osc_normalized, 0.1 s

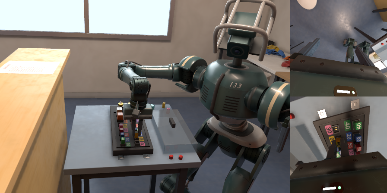R 440 -156 63, 0 0 -100, 84 -54 0, 13. L 391 408 261, 0 0 -100, 0 -100 0, 110. Base. Camera 1020 497 620, -62 -66 -41, -75 66 6

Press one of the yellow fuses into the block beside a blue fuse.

[0.000, 0.000, -0.026, 0.000, 0.000, 0.000, 1.00, 0.000, 0.000, 0.000, 0.000, 0.000, 0.000, -1.00, 0.000, 0.000, 0.000]
